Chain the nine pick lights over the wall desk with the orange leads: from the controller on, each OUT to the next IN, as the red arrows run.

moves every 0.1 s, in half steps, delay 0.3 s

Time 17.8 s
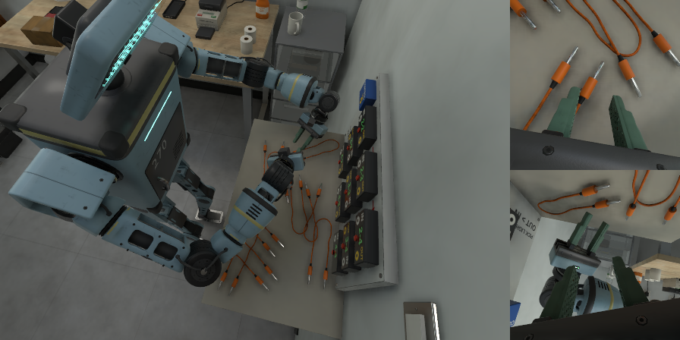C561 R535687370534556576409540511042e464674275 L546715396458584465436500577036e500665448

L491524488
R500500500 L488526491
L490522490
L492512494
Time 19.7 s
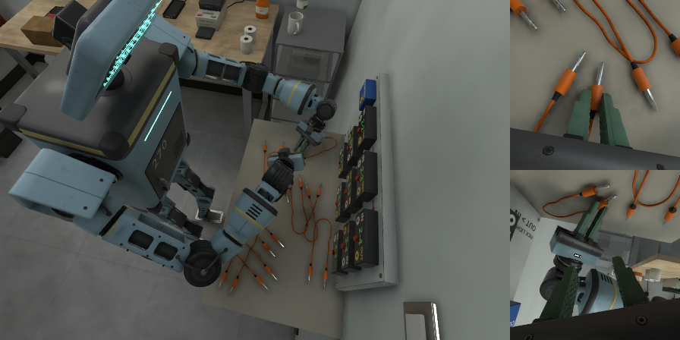C561 R535687370533556576409540511042e464674275 L545720392458584465435499576012e499668446

L497418497506464507500
L497422497504462509500
L499420496504462509500
L499422494504462509500
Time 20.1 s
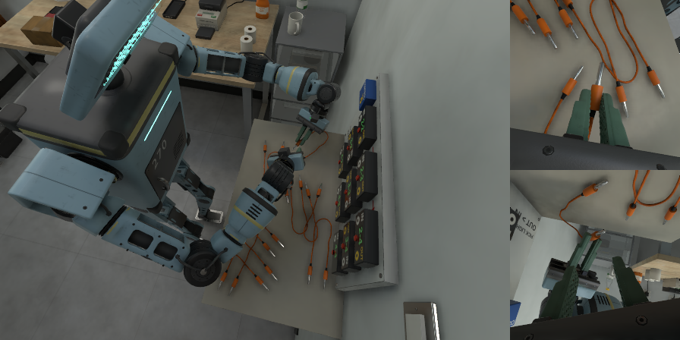C561 R535687370534556576409540511042e464674275 L544699391464584459419494559012e499661455

L497422495502464510500
L497422497502464510500
L497422497502462510500
L499422494500462510500
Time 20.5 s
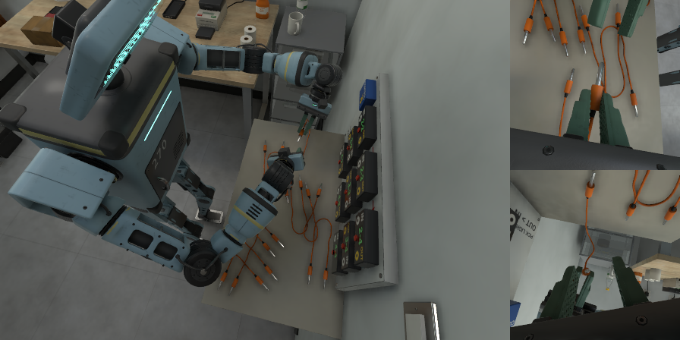C561 R535687370534556576409540511042e464674275 L544681390471583452407487533012e499657459

L499422496500462510500e502468516
L497422497500464510500
L497422497500464508500
L497422497498462509500
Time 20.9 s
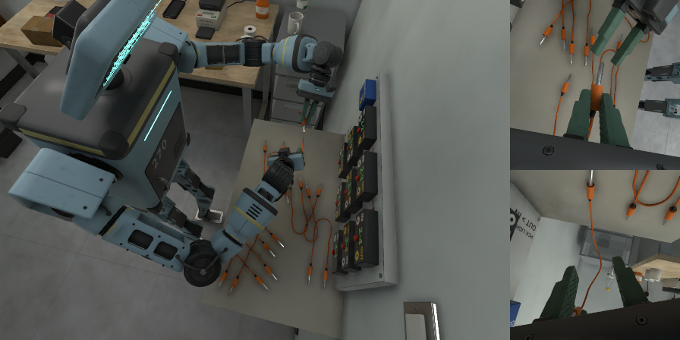C561 R535687370534556576409540511042e464674275 L543664389480582446402479506012e499651463

L497422497496462509500
L499422494496462509500
R498500502500500502500 L499422494498464509500
R494498512499498515500 L497422495496464509500
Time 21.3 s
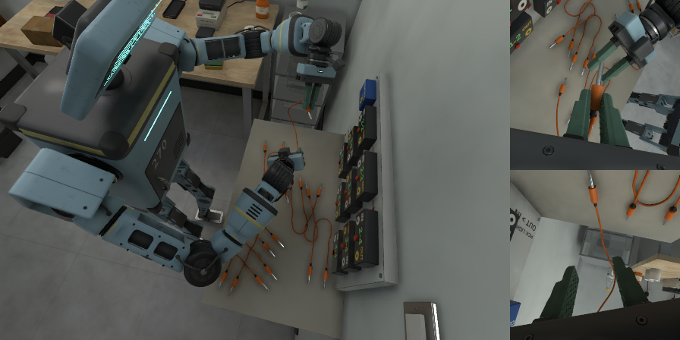C561 R535687370534556576409540511042e464674275 L542647389490580441406473478012e499644465

R489496523498496527500 L497422497496464509500
R486496530497494531500 L500422498495462507500
R486496530497494531500 L499422496494464508500e502456500
R484494530497496530500 L497428495493466506500
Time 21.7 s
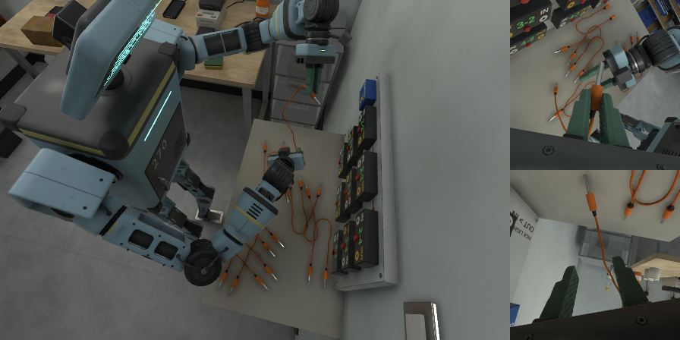C561 R534687371531557576407536510042e465673276 L542632388500579438416467457012e500639464

R483494533498496527500 L497436497495468505500
R482494539499496523500 L497444497495474505500
R483494541498498519500 L500454498495478503500
R488496527 L500474500
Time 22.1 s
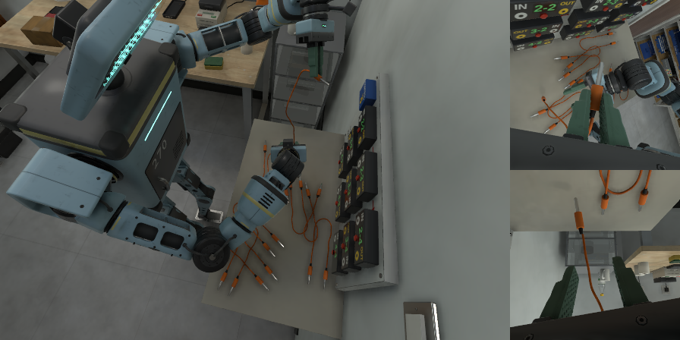C561 R531686378514564576401514506042e470669284 L541615387513576437432460438012e501629464

L500492500500496500500
R500500500500500500500
hold
R500500500 L500500500
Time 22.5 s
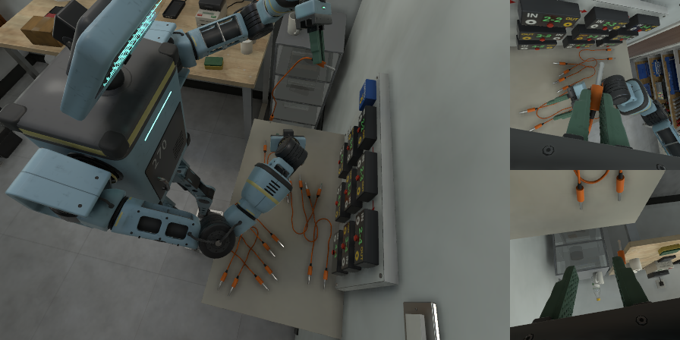C561 R528685386503566575400500505042e473666291 L541605387521575437444456430012e501624462

hold
hold
hold
hold
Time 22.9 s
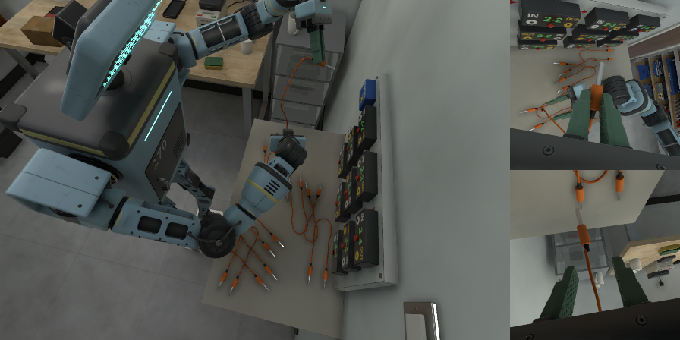C561 R528685385503566575400500504042e473666291 L541605387521575437444457429012e502624462

hold
hold
hold
hold
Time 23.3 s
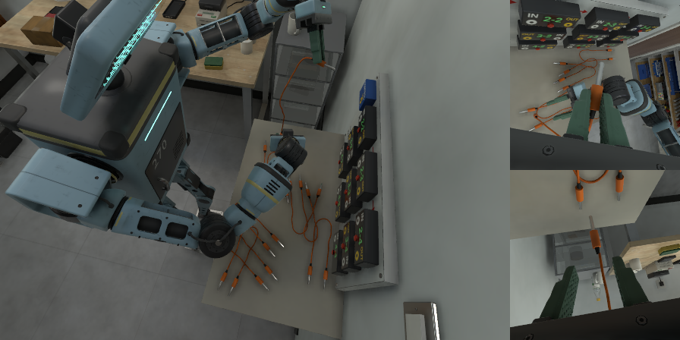C561 R528685385503566575400500504042e473666291 L541605387521575437444457429012e501624462

hold
hold
hold
hold
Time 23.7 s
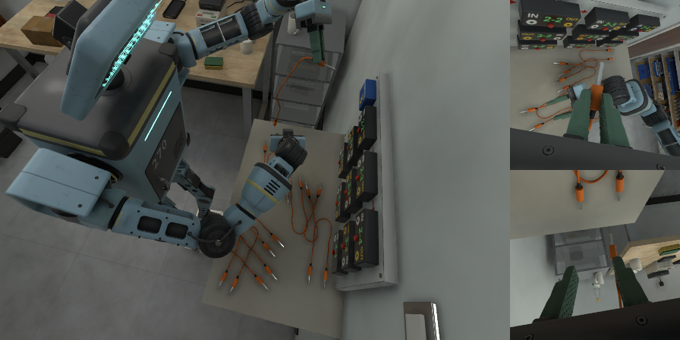C561 R528685385503566575400500504042e473666291 L541605387521575437444457429012e501624462

hold
hold
hold
hold
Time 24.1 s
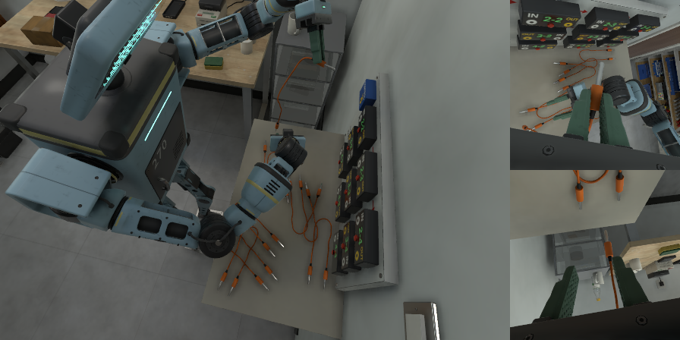C561 R528685385503566575400500504042e473666291 L541605387521575437444457429012e501624462

hold
hold
hold
hold
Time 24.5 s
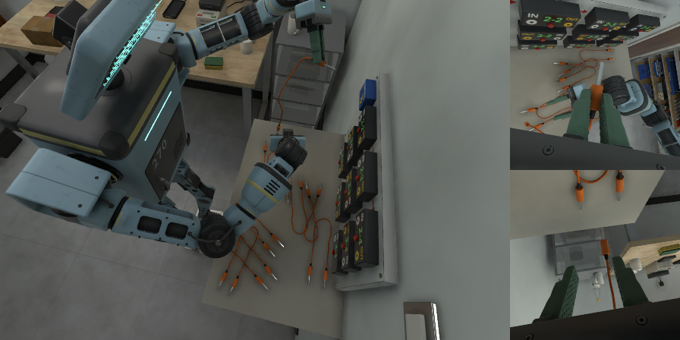C561 R528685385503566575400500504042e473666291 L541605387521575437444457429012e501624462

hold
hold
hold
hold
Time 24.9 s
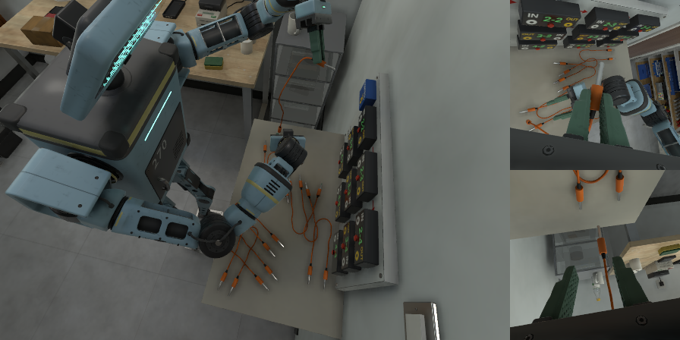C561 R528685385503566575400500504042e473666291 L541605387521575437444457429012e501624462

hold
hold
hold
hold
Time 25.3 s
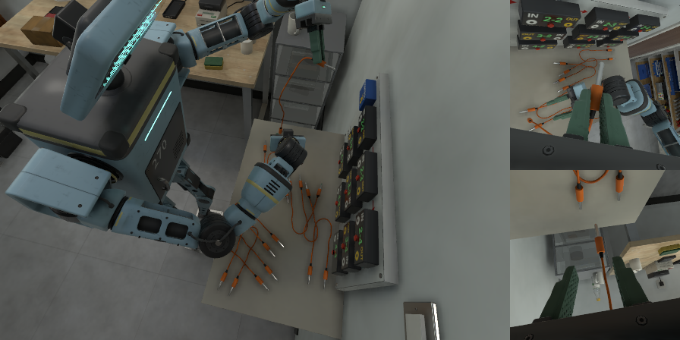C561 R528685385503566575400500504042e473666291 L541605387521575437444457429012e501624462

hold
hold
hold
hold
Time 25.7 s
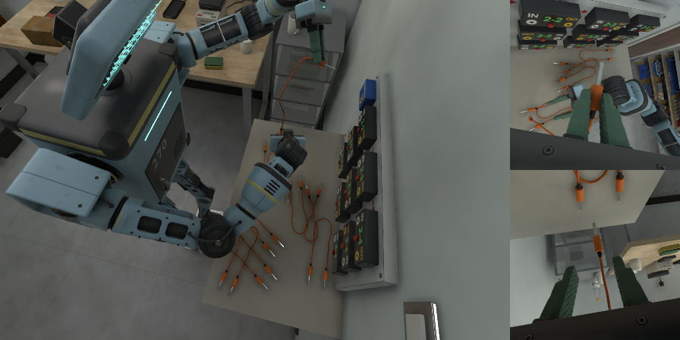C561 R528685385503566575400500504042e473666291 L541605387521575437444457429012e501624462

hold
hold
hold
hold
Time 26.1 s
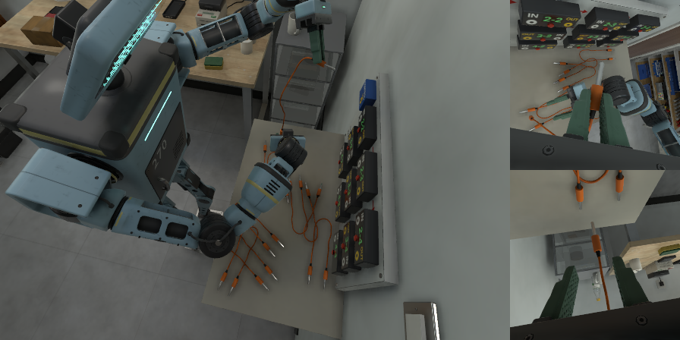C561 R528685385503566575400500504042e473666291 L541605387521575437444457429012e501624462

hold
hold
hold
hold
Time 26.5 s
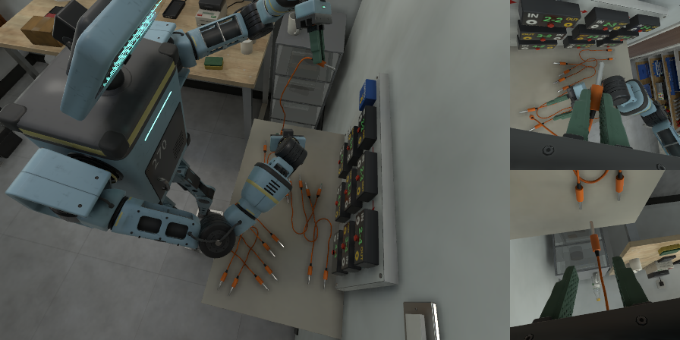C561 R528685385503566575400500504042e473666291 L541605387521575437444457429012e501624462

hold
hold
hold
hold
hold
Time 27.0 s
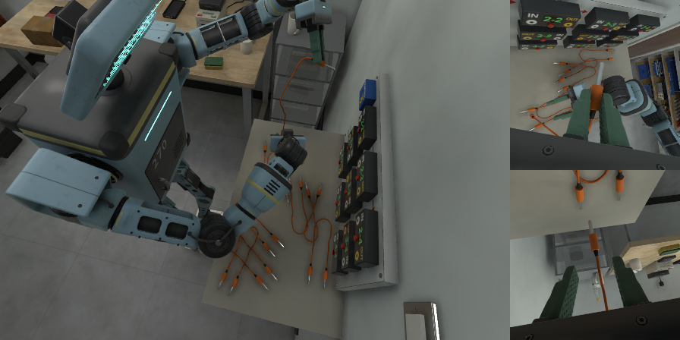C561 R528685385503566575400500504042e473666291 L541605387521575437444457429012e501624462

R502526528500500498500
R504550554
R502552561500500498500
R503542549
R502530534
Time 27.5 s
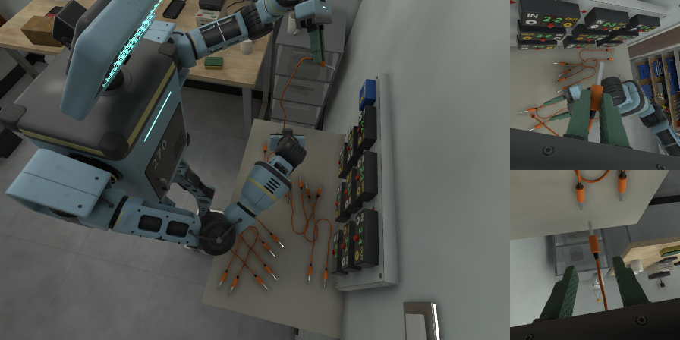C561 R528690391504566575400501504042e473668296 L541605386521575437444457429012e502624462

R501522522
hold
R501504504
hold
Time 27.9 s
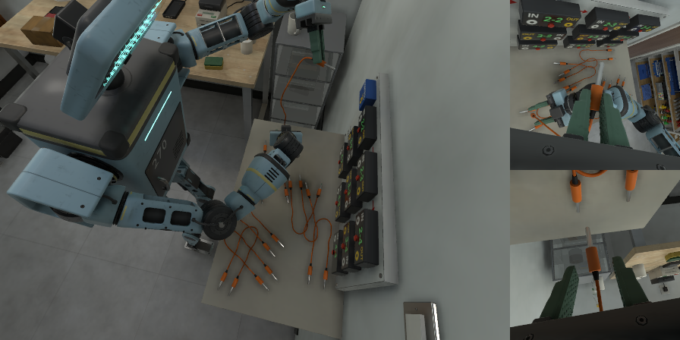C561 R529697399504566575400502504042e472670304 L541605387521575437444457429012e501624462

R500500500500500500460
R500498500500500500460
R500500500500500500468
R500500500
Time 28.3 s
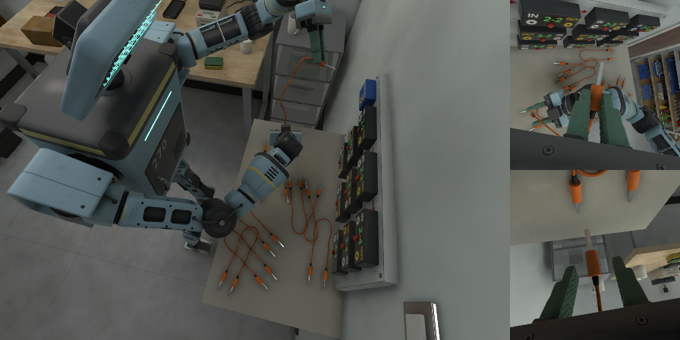C561 R529698400504566575400502504040e472670305 L541605387521575437444457429012e501624462

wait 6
R498498500
hold
hold
hold
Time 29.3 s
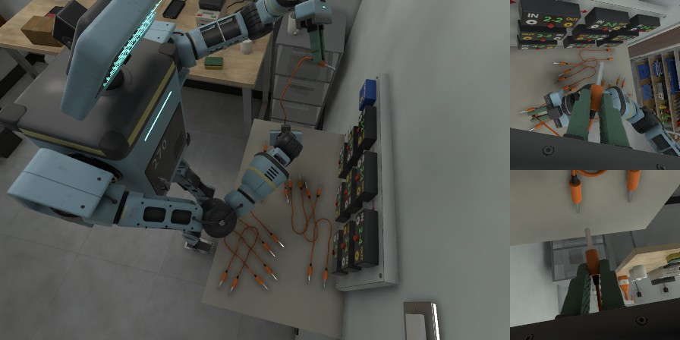C561 R529698400504566575400502504013e472670304 L541605387521575437444457429012e501624462

R507482494493496485500e510480490 L512522518491492506500
R513462487487492470500e516466480 L522544534484484512500
R517454486484492465500 L526554543481482515500
R517456486484492467500 L526554543482482512500
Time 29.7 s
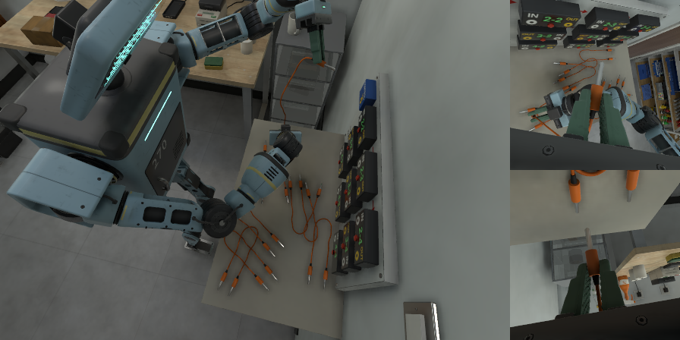C561 R529696399506567574400506503013e473668303 L542607388522574436447454429012e501625464

R517454484484492467500 L526554541482482510500
R517454484486492466500 L523552540480482511500
R517454484486492464500 L524554542480482511500
R517456486486492464500 L522554542479482509500
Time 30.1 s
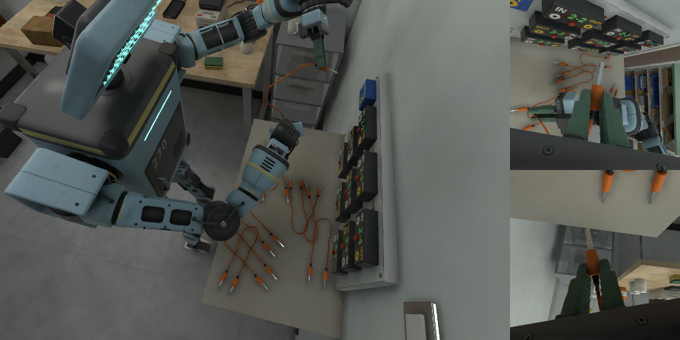C561 R533686396520572566405531495013e476661299 L547619397524566429461440430012e494636474

R515456486484492467500 L520554543479482509500
R515456486484492467500e509462484 L518554543479482509500
R517454484486492464500 L517558537479482507500
R517454484486492466500 L519560529481482504500
